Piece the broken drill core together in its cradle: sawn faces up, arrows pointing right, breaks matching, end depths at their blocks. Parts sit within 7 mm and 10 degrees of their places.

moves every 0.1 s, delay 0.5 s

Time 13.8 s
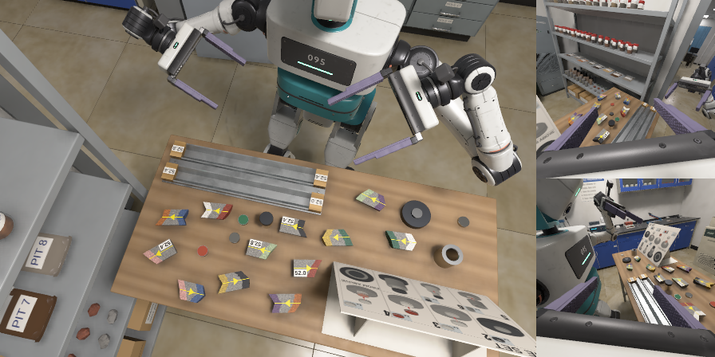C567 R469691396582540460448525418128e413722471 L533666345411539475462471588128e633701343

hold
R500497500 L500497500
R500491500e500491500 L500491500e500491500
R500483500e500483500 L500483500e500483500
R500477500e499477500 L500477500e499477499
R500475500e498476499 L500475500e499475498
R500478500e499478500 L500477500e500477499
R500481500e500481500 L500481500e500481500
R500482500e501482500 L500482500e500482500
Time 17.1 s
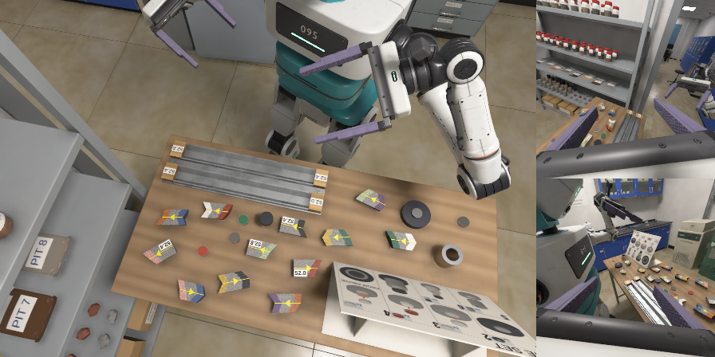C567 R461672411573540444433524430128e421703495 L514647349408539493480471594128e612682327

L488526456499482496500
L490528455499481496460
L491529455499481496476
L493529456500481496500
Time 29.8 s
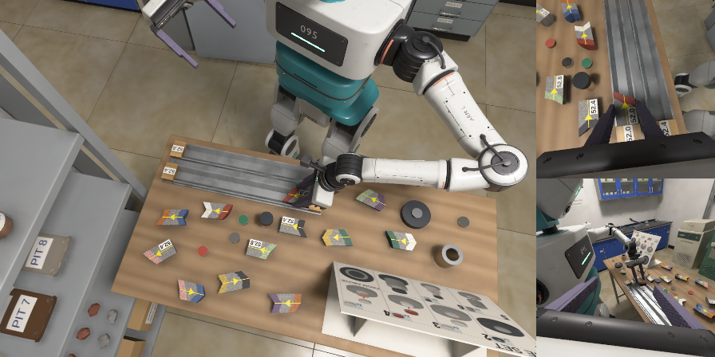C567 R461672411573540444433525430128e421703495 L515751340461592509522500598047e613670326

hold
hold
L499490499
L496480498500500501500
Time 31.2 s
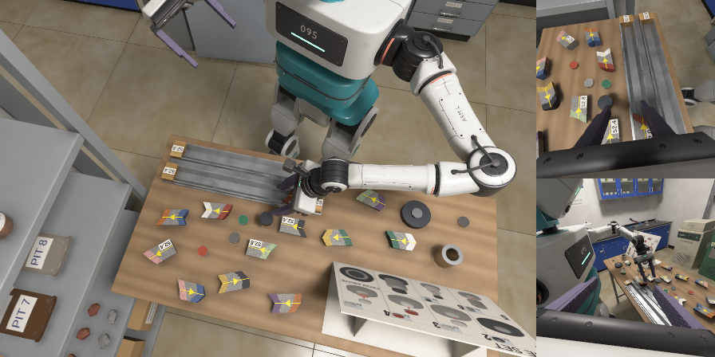C567 R461672411573540444433525430128e421703495 L497740332453588510520500598068e603667322

L462507510502495515500e484517502
L473506513501496513500e490513502
L486503509500498508500e496511502
L497501504e500505501
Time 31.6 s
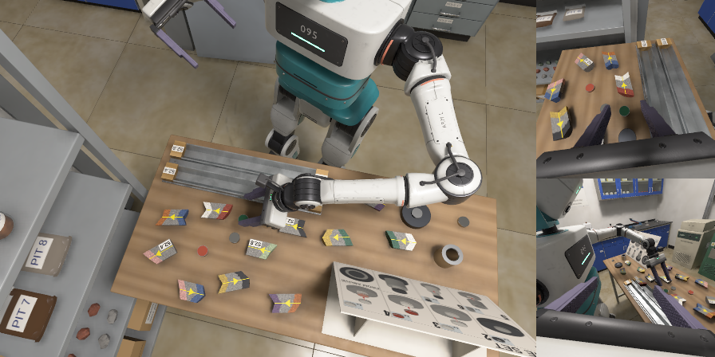C567 R461672411573540444433524430128e421703495 L474740325440579510516499599068e588672320

hold
hold
hold
hold
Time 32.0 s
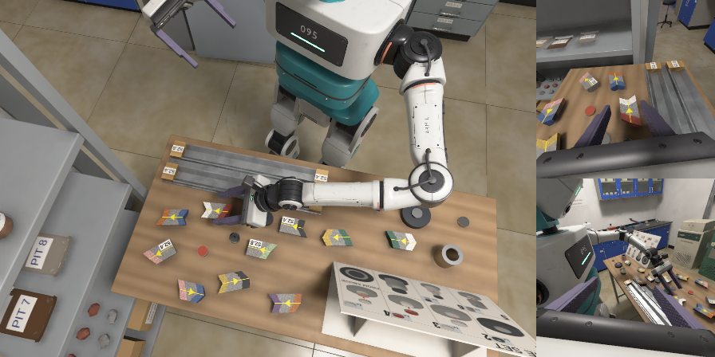C567 R461672411573540444433524430128e421703495 L456743329424565507509500600068e580679320

L497511500
L495521501
L495521501
L497514500
L499508500
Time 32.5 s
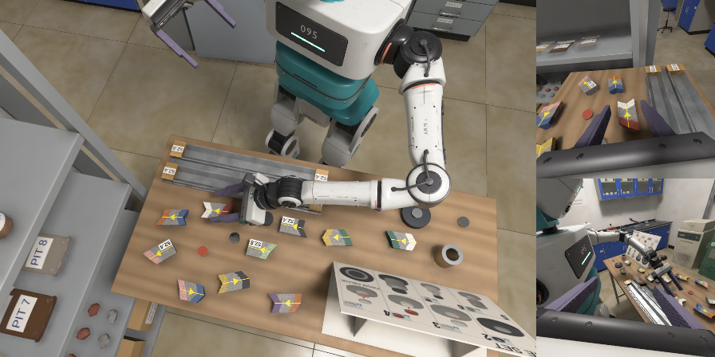C567 R461672411573540444433525430128e421703495 L455743330422563507509500600068e580680320

L500504500
hold
L500500500
hold
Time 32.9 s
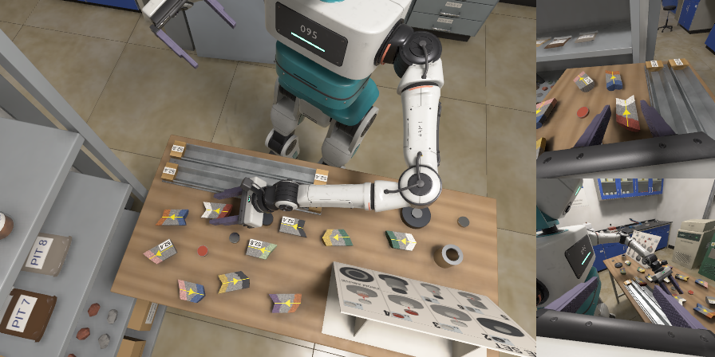C567 R461672411573540444433525430128e421703495 L453751330423563507509500600068e577684321

L500499500500500500467
L500500500
hold
hold
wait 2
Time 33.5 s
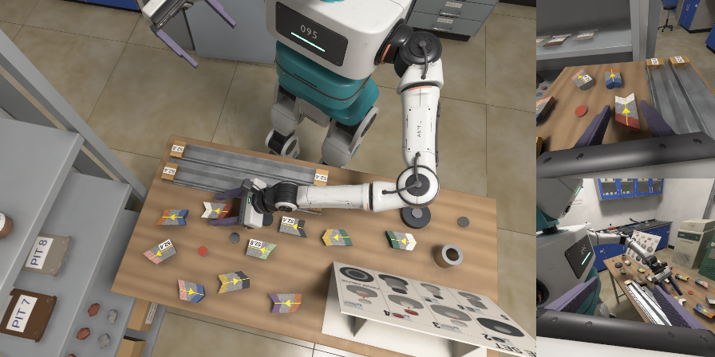C567 R461672411573540444433525430128e421703495 L453752330423563507509500600068e577685322

hold
hold
L500490500
L502479499501501500500
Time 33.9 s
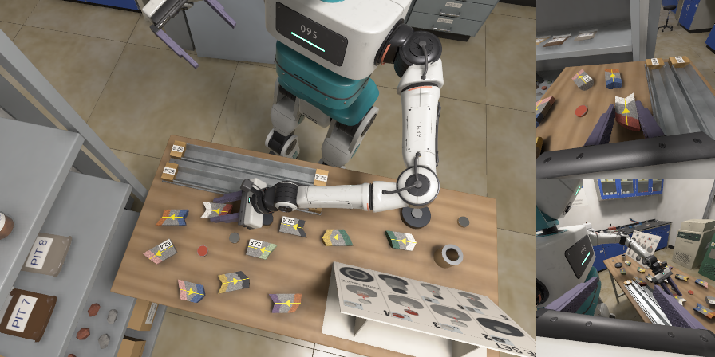C567 R461672411573540444433525430128e421703495 L453752330422563507509500600047e577685322

L510469496500502501500
L523467494500504501500
L536472499500505500500
L545481507500505500500
L549492515500504500500e547492506
L549499520500504500500e546492509
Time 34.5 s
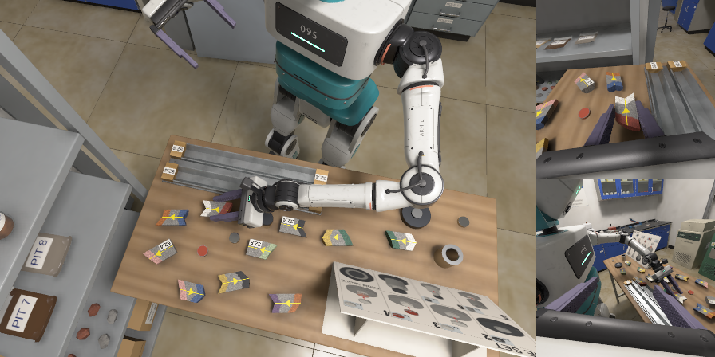C567 R461672411573540444433525430128e421703495 L454746329423563508510499600047e578683321

L547505523500503500500
L545509524501503500500
L539511522501503500500
L529510517
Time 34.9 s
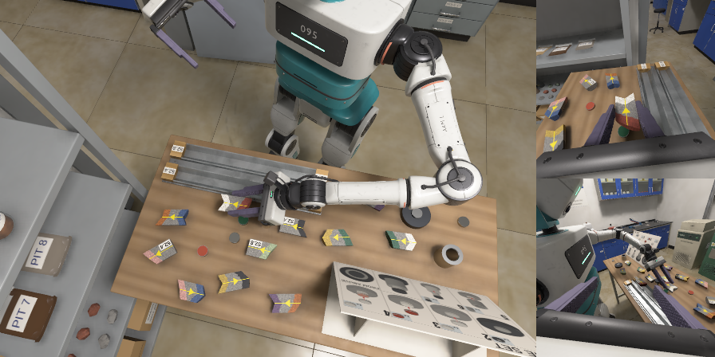C567 R461672411573540444433525430128e421703495 L471736331423563513516500599047e593677321

L516507509
hold
hold
hold
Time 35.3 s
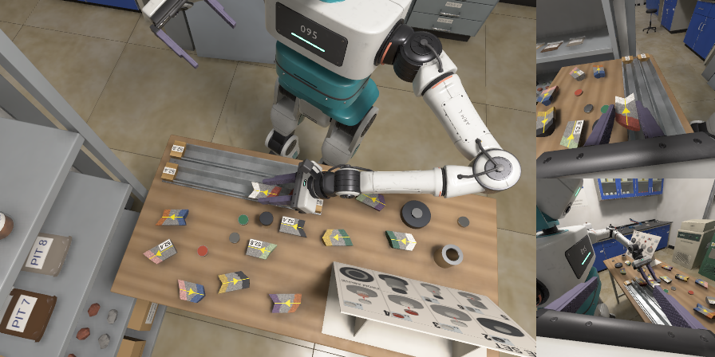C567 R461672411573540444433525430128e421703495 L491739341424563516520500598047e613675326

L500508501
L500517501
L502519500
L503517499
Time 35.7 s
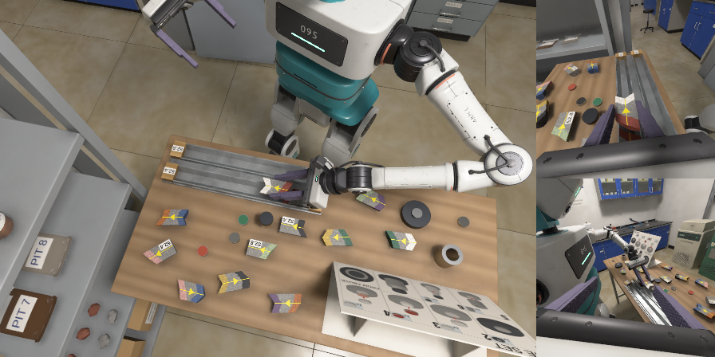C567 R461672411573540444433525430128e421703495 L497741344424563517522500598047e620675330

L502512500
L501506500500500500521
L501503500
hold
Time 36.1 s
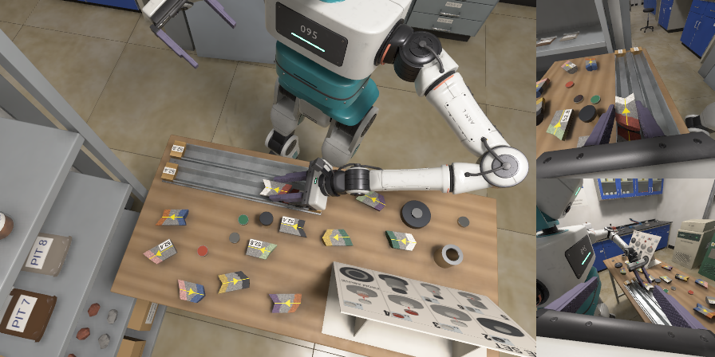C567 R461672411573540444433525430128e421703495 L497746344424563517522500598047e619676329

hold
hold
hold
hold
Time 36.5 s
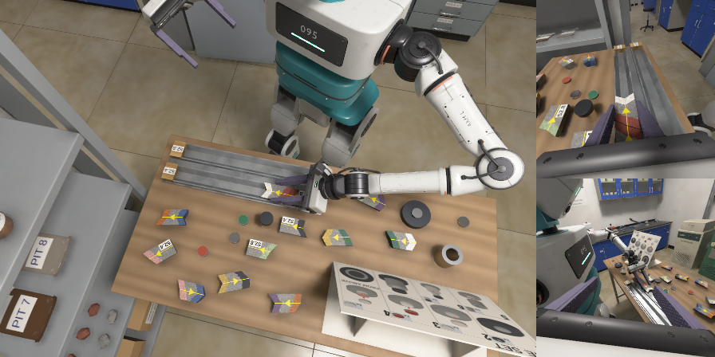C567 R461672411573540444433525430128e421703495 L498751344424563517522500598047e618678329

hold
L499490499
L495480497500499500500
L481478491500496500500
L466481484500493501500e475499488
L456486479500490501500e465505486
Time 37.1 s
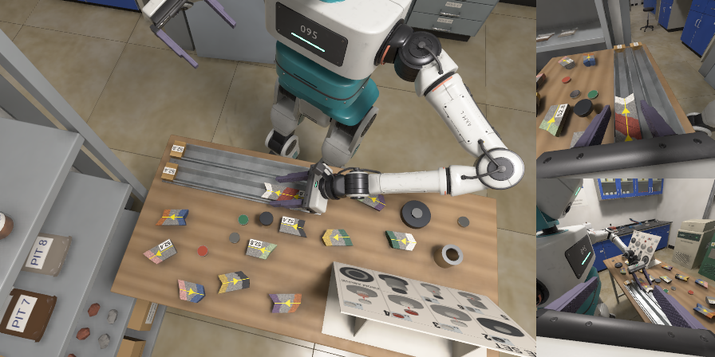C567 R461672411573540444433525430128e421703495 L498751344424563517522500598068e618678329

L452492476500488501500e460510487
L450496474500488501500e457515490
L450497473500488501500e456518494
L451499473500487501500e455517497
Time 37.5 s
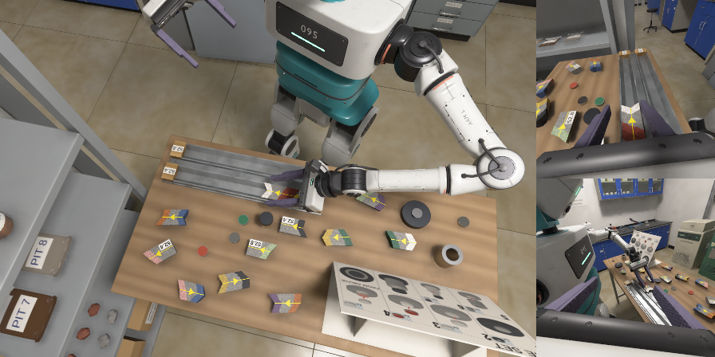C567 R462672411573540444433524430128e421703495 L492743341423562514517500598068e617677328

L451501473500487501500e454516500
L451502473499486501500e454516503
L452503473499486501500
L452504473499486501500
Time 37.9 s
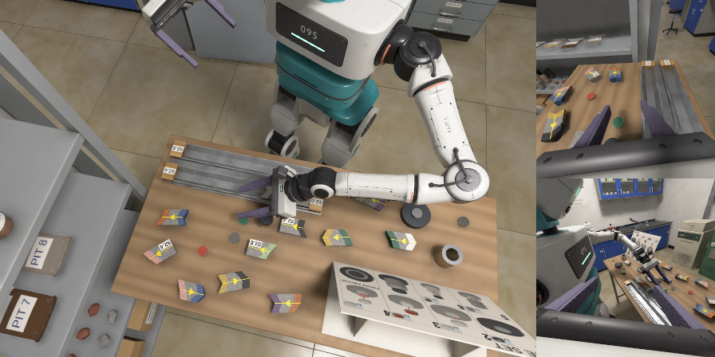C567 R461672411573540444433525430128e421703495 L471740330421562501501500600068e600681322

L452505472499485501500
L453506472499484501500
L454506473499484501500e444505525
L460506477499486501500e448500527
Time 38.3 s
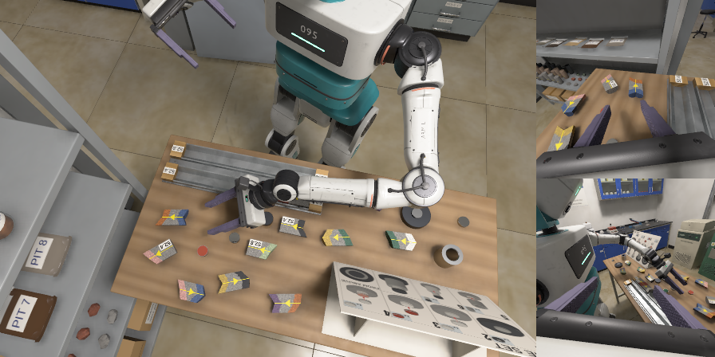C567 R461672411573540444433524430128e421703495 L449740318422561485481500598068e579687322

L469505482499489501500
L483503489499493501500
hold
hold
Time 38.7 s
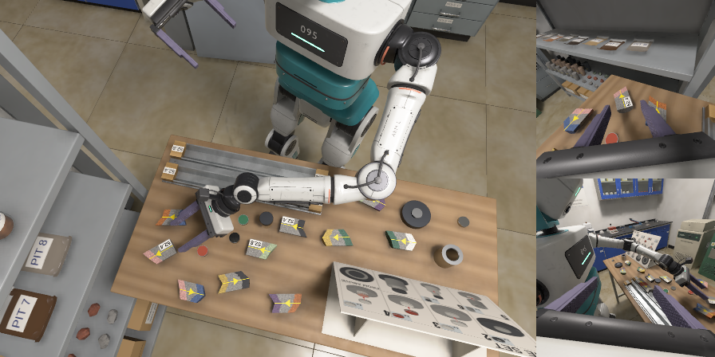C567 R461672411573540444433524430128e421703495 L428742306427560468460500591068e556693328

hold
hold
hold
L498512499
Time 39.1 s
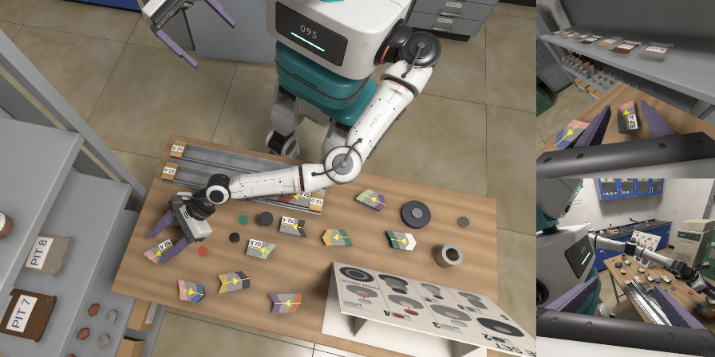C567 R461672411573540444433525430128e421703495 L417743299431559457447500585068e537692338

L495522497
L495521497
L498514499
L499508500
L499503500
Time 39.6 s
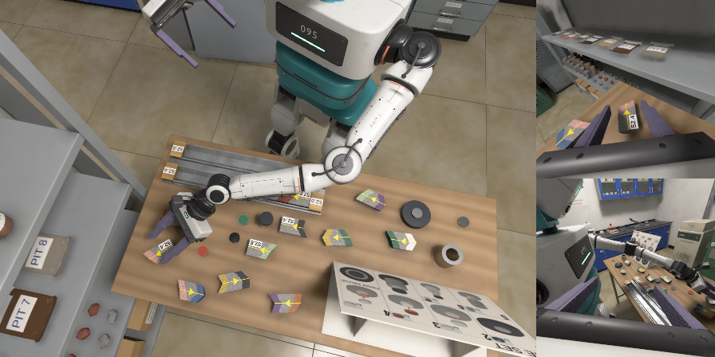C567 R461672411573540444433525430128e421703495 L417743299431558457447500585068e537693338

L500501499
hold
hold
L500500500500500500467
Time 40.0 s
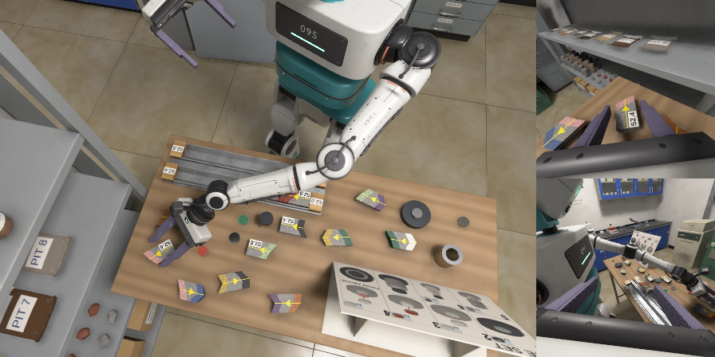C567 R461672411573540444433525430128e421703495 L416751298431558457447500585068e534696342

hold
hold
hold
hold
hold
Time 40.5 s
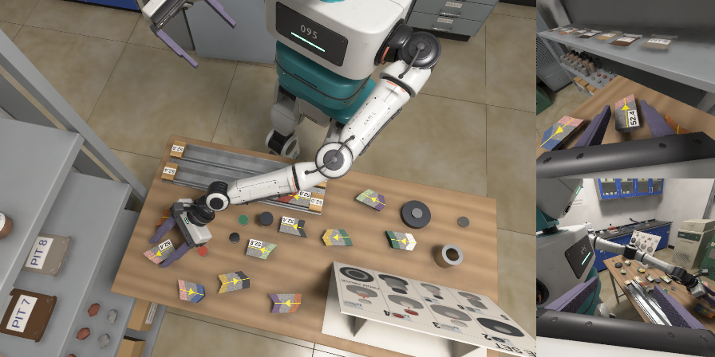C567 R461672411573540444433525430128e421703495 L415752298431558457447500585068e533696343

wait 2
L500490500
L502480501501501500500
L512472504500505500500
L524470510500509500500
L536476515500512500500
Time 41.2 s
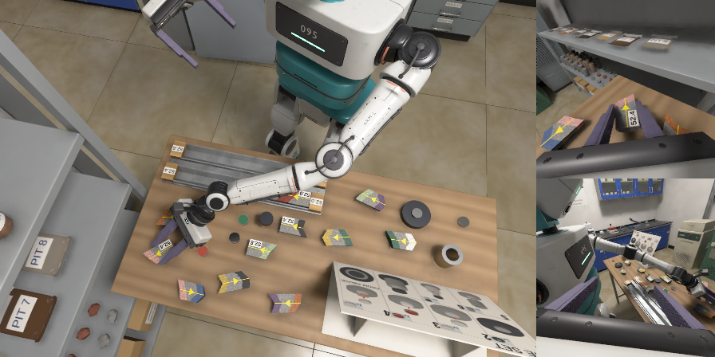C567 R461672411573540444433525430128e421703495 L415752298431558457447500585047e533696343

L543485520500514500500
L546493524500515500500e556493476
L546496526501514500500e554492482
L547498527501512500500e551492487
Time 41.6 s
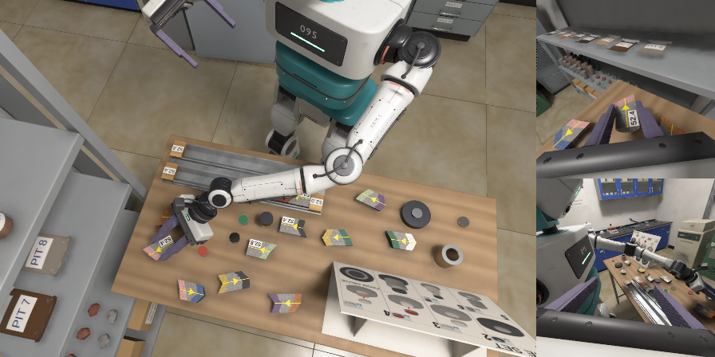C567 R461672411573540444433525430128e421703495 L419744299429559461451500587047e538693338

L546499528500512500500
L546499528500511500500
L546500528500510500500
L545501529500509500500e543491502
